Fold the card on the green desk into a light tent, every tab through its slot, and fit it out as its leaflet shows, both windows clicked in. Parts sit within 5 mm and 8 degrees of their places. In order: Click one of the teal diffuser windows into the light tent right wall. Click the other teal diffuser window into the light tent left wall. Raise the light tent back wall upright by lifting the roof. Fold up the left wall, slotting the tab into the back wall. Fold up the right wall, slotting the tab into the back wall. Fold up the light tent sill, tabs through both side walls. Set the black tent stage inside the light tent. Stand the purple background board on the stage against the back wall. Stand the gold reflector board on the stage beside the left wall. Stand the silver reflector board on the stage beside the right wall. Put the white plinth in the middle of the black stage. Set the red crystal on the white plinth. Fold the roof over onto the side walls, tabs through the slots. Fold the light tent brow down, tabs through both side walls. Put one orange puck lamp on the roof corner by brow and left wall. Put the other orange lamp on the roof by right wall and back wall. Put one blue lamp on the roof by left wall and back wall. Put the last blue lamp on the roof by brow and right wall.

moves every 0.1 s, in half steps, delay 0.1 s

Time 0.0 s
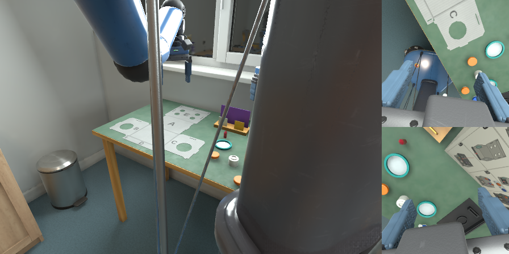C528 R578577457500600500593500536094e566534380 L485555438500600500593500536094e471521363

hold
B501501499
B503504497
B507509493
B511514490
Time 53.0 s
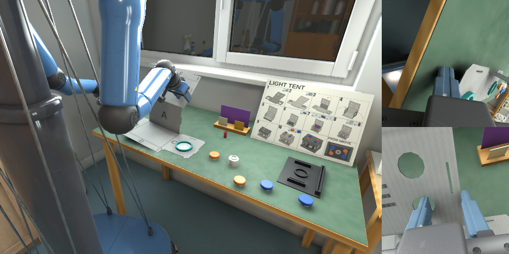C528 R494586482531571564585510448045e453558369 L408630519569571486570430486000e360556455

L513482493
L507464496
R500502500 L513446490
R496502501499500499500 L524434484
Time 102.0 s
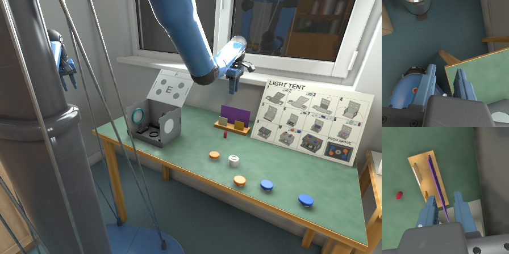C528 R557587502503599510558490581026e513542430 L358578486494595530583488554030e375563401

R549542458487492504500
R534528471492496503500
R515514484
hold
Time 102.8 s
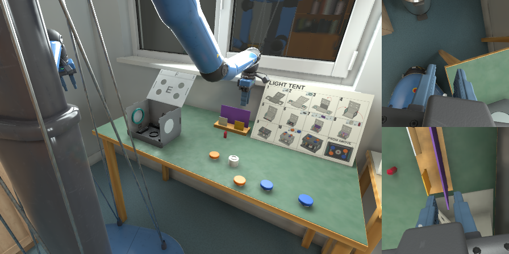C528 R569597492500600500553500585026e519539430 L358578486494595530583488554030e375563401

R489536503
R493532501
R496528501
R497524500
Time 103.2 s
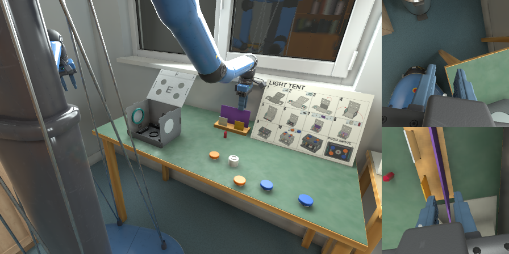C528 R566605493500600500552500585026e518540430 L358578486494595530583488554030e376563401

R500514500
R500504500
hold
R499498499500500500474
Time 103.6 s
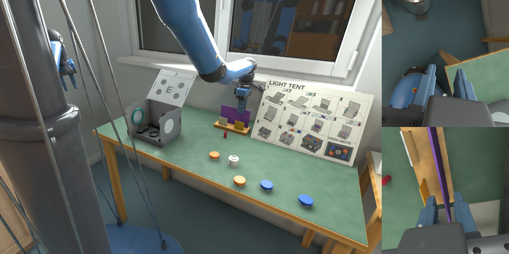C528 R566608493500600500552500585026e518540430 L358578486494595530583488554030e376563401

hold
R500500500
hold
hold
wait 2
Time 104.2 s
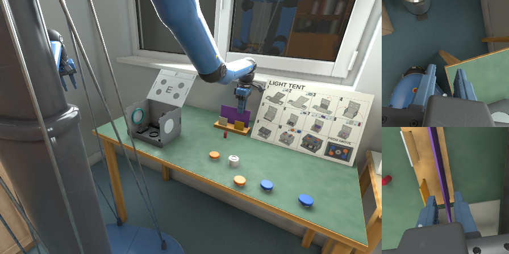C528 R566608493500600500552500585018e518540430 L358578486494595530583488554030e376563401

hold
hold
hold
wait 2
R500478500
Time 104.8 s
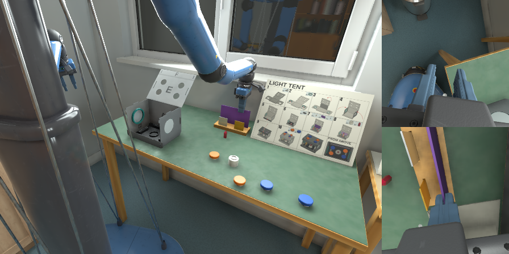C528 R566608493500600500553500585001e518540430 L358578486494595530583488554030e376563401

R497454500
R484434504507502499500
R468424513517502494500
R449422520524504490500
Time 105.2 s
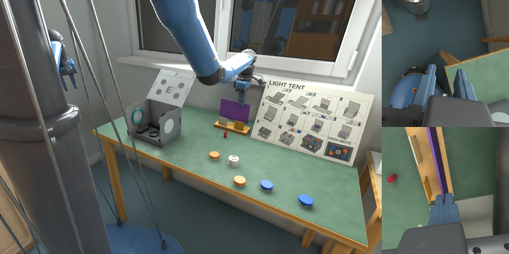C528 R564597494502600505553495584001e516542428 L358578486494595530583488554030e376563401

R435426523530506490500
R428428525534504491500
R427428523532504493500
R424428521532504495500
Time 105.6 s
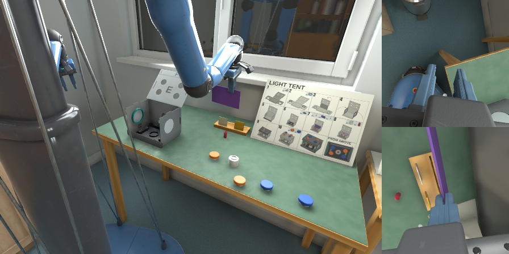C528 R548578500511595530555469578001e503552419 L358578486494595530583488554030e375563401

R421428518531502500500
R420428516528500503500
R417430514527498504500
R414432508526498505500
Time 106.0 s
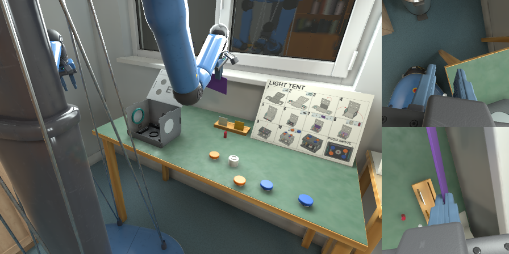C528 R530563503511586550556453569001e496556414 L358578486494595530583488554030e376563401

R412434504523498508500
R409438501520496511500
R408442497519494513500
R407444493517492514500
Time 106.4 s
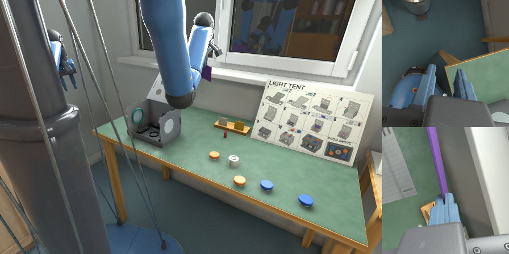C528 R513550504505579562557447563001e492558411 L358578486494595530583488554030e376563401

R402450488516492515500
R399456483510492515500
R399462477507490515500
R399472471504490518500
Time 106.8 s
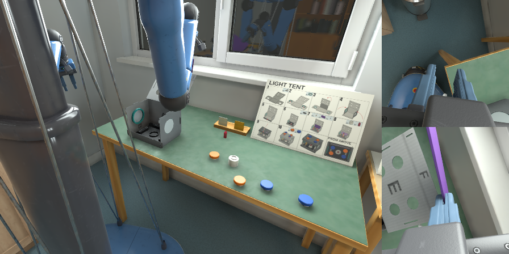C528 R488539500491571570560448561001e485559409 L358578486494595530583488554030e376563401

R398480464500490517500
R398490459495488517500
R400504453492488517500
R406518447487490516500
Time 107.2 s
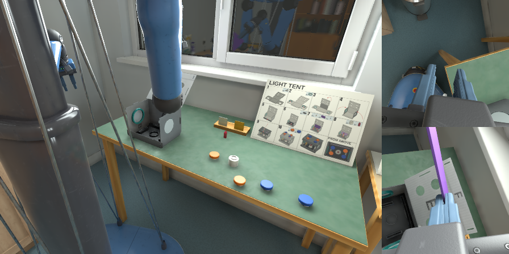C528 R466537491477571567561457567001e481560405 L358578486494595530583488554030e376563401

R413530440483492511500
R420542436479494507500
R430554434476494505500
R443566433476496502500
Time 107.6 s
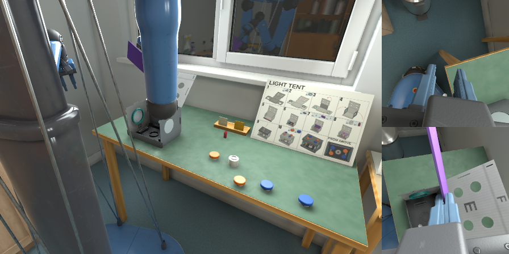C528 R450544479470577556560469574001e478562399 L358578486494595530583488554030e376563401

R453574431475498497500
R465580432474500492500
R477584432474500486500
R487586434476500482500
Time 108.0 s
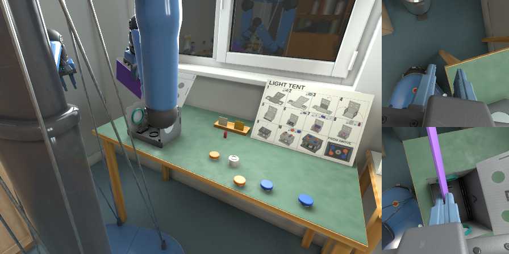C528 R441561464474588541559481579001e479563387 L358578486494595530583488554030e375563401

R496588435479502479500
R506590439481502473500
R516590443484500470500
R525588449486500469500
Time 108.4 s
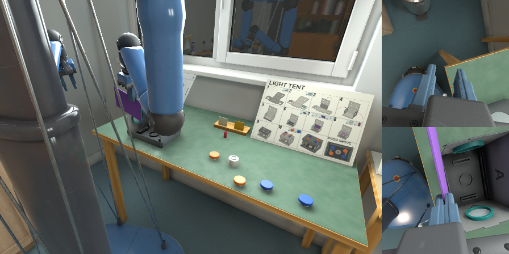C528 R441581450491596526556483581001e484563377 L358578486494595530583488554030e376563401

R532582461488500469500
R541562501497500475500
R550540540505500480500
R550522566511502486500
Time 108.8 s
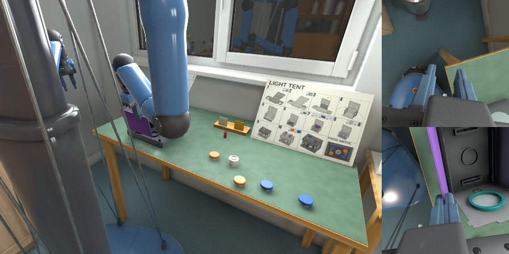C528 R450597448513597522552474582001e487563372 L358578486494595530583488554030e376563401

R549512576515500490500
R548508577515500490500
R546506576515500490500
R539504563513500493500
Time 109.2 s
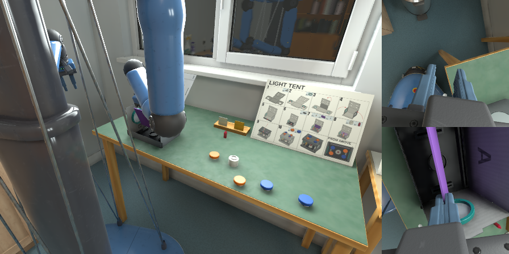C528 R460600462520593530550464579001e485563375 L358578486494595530583488554030e376563401

R529502548510500496500
R514500525
R504498507504500499500
hold
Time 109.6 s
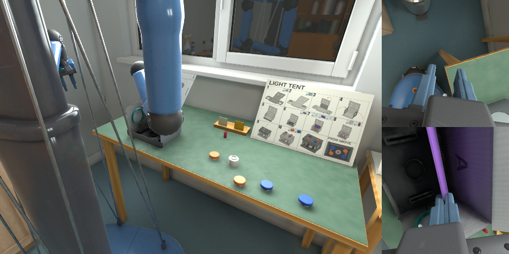C528 R465601470523591536549458576001e483563377 L358578486494595530583488554030e376563401

R500498500
hold
hold
R504510507500498500500
R507520513500496500500
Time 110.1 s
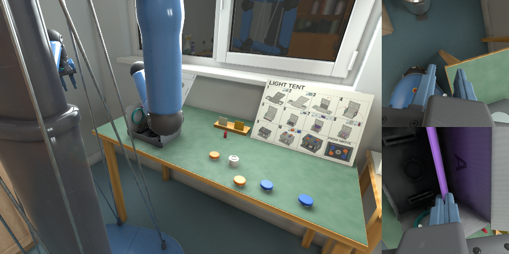C528 R465601471523590536548457576001e483563377 L358578486494595530583488554030e376563401

R504518510
R501514504
R500510500
R499508499
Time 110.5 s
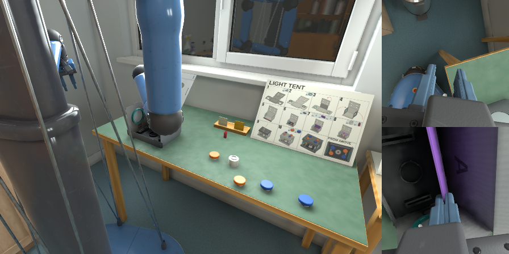C528 R466605472522590536547457577001e482563378 L358578486494595530583488554030e376563401

R499504499499500501500
R500502500494500503500
R504498507487500507500
R509498514479500513500
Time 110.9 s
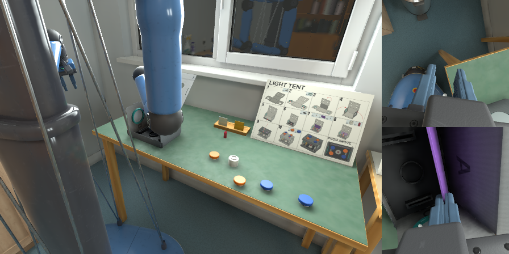C528 R466606472521591535548459578001e482563378 L358578486494595530583488554030e376563401

R513498521473500516500
R514496522473500516500
R511498517479500513500
R507500513486500509500
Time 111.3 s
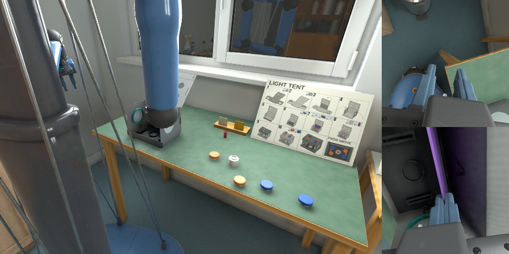C528 R468605476511598518551479583001e479563389 L358578486494595530583488554030e376563401

R504500507493500504500
R501498501
hold
hold
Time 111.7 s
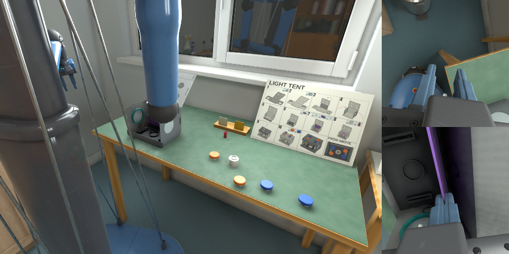C528 R469605478507599511552487585001e479562394 L358578486494595530583488554030e376563401

R503504503497500503500
R504508507492500506500
R506510508490500507500
R506510508492500506514
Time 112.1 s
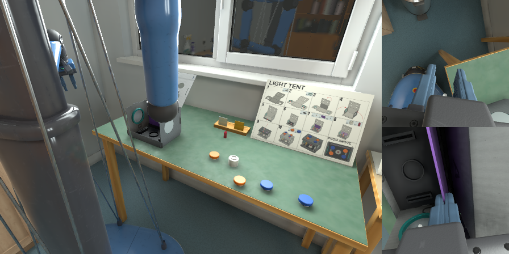C528 R470606479505600508552491585001e479562396 L358578486494595530583488554030e376563401

R503504506496500501508
hold
hold
hold
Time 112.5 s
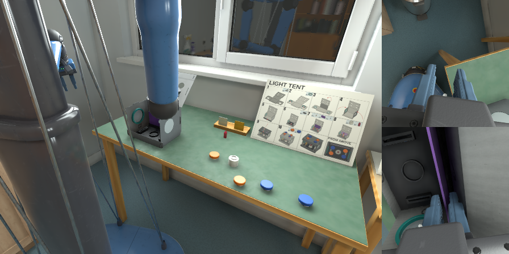C528 R470607480502600504552496585015e479561399 L358578486494595530583488554030e376563401

hold
hold
hold
R501480499
R501456499501502501500
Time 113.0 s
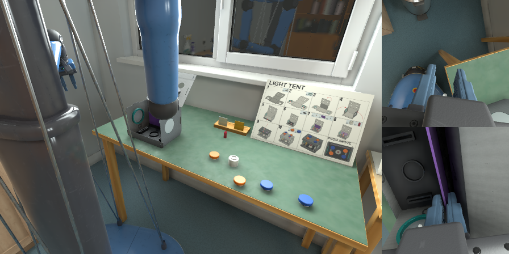C528 R470607480502600504552495585009e479562399 L358578486494595530583488554030e376563401

R508440497507510504500
R518434493511518506500
R524436490514526508500
R528444491516530510500
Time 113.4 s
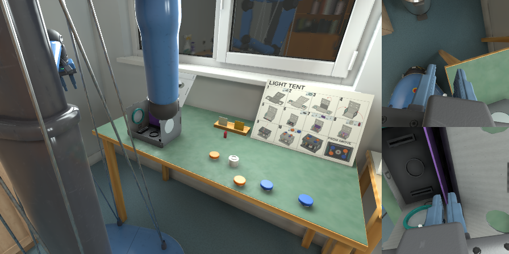C528 R472595479500600509558493581009e479562398 L358578486494595530583488554030e376563401

R534450494516530510500
R538454498514532508500
R542458502513532507500
R545462505513534507540
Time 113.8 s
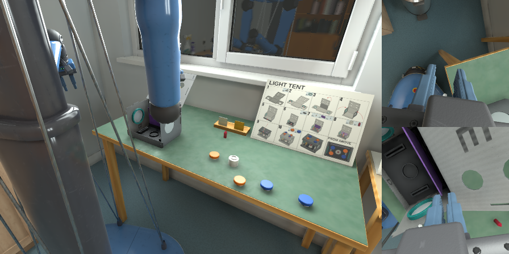C528 R481582478497597523578489561009e481562394 L358578486494595530583488554030e376563401

R548466505511534506540
R552470506509534506540
R557472508509534506540
R559476508509534506540
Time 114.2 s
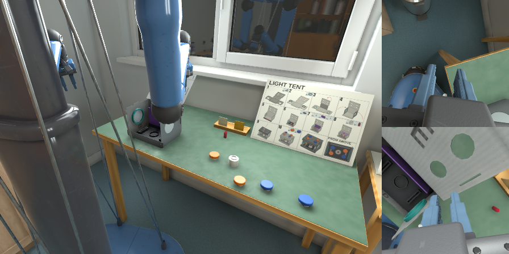C528 R492575479499595531592489538032e483562394 L358578486494595530583488554030e376563401

R562480508506536506529
R562484508504536504500
R567490506504534504500
R572496506503534506500
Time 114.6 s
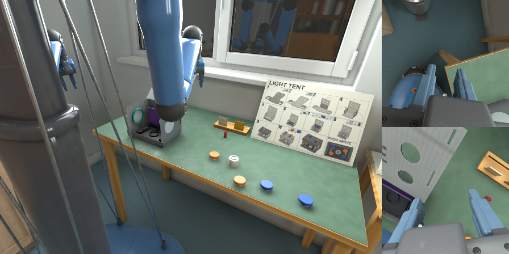C528 R504571480503594535599491515068e485562397 L358578486494595530583488554030e376563401

R574500505501536504500
R576504502501536504500
R579512502500536506500
R582520499497536506500
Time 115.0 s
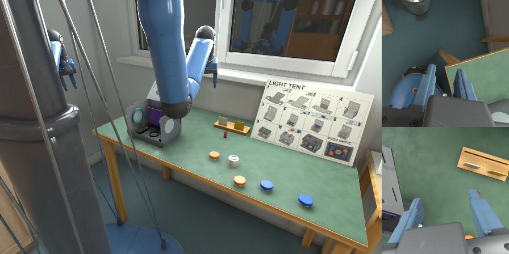C528 R520571482508593535599496488068e489561400 L358578486494595530583488554030e375563401

R585528496494534506500
R586538495492534506500
R586550495487532507500
R582562493486526509500
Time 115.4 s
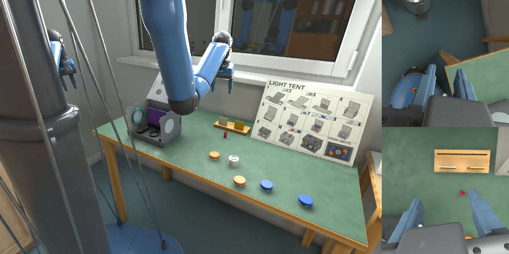C528 R541579481512596526591500459068e497558406 L358578486494595530583488554030e375563401

R571572494483520509500
R561580495482516510500
R548586499479508510500
R535586501477502512500
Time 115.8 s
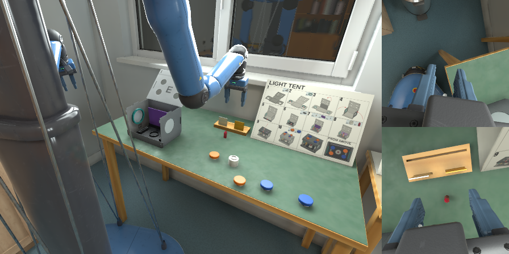C528 R555594480508599514585501447068e503556410 L358578486494595530583488554030e375563401

R524568501482500510500
R514546500489500506500
R506524500494498503500
hold
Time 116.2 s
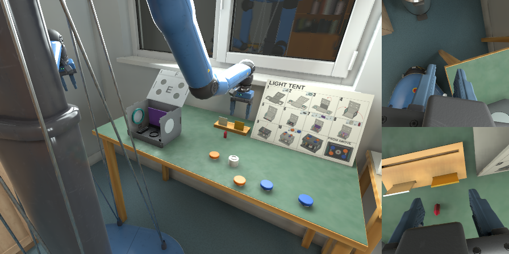C528 R561609480500600500584500446068e511550418 L358578486494595530583488554030e376563401

hold
hold
R504516507
R510534513501496499500
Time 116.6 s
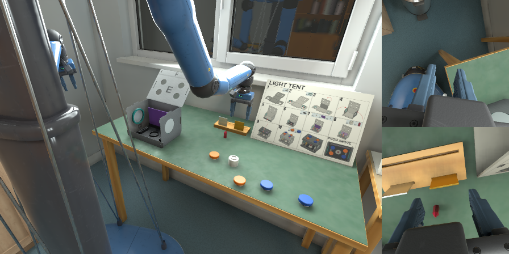C528 R561610480500600500584500447068e511550418 L358578486494595530583488554030e375563401

R510536513
R504532507500498500500
R501528504
R500524500
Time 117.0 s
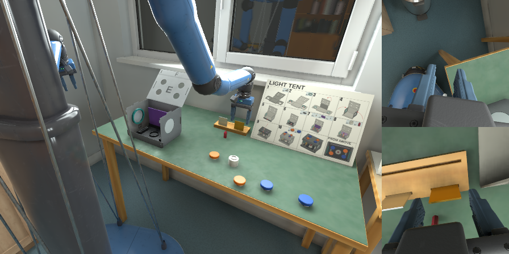C528 R563617482500600500586500448068e513548421 L358578486494595530583488554030e376563401

R499514499
R500504500
hold
R500500500500500500460
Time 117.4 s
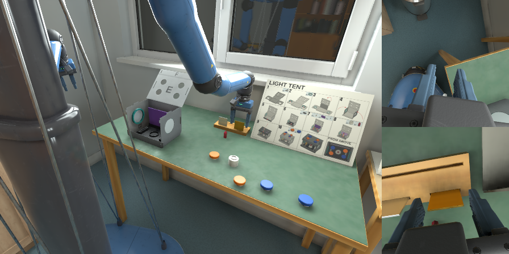C528 R563621482500600500586500448068e514547421 L358578486494595530583488554030e376563401

R500500500500500500460
R500500500500500500460
hold
R499498499500500500460
R499498499500500500490
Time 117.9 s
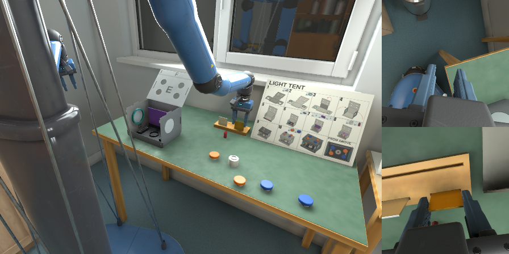C528 R563621482500600500586500448049e514547422 L358578486494595530583488554030e376563401

R500500500500500500490
R500500500500500500490
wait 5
R500478500
R499452501
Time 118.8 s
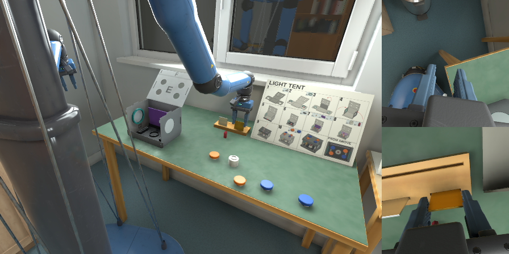C528 R563619483500600500586500448048e513547421 L358578486494595530583488554030e376563401

R494430511506506497500
R489416526510514496500
R482408538515520493500
R475408548520526491500
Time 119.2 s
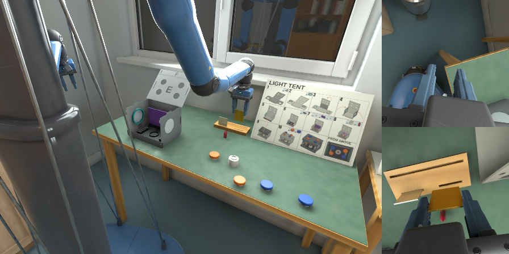C528 R562604486503600505582500442048e511549420 L358578486494595530583488554030e376563401

R469408551521530493500
R464408551521530496500
R457412547524528498500
R451414544524528501500
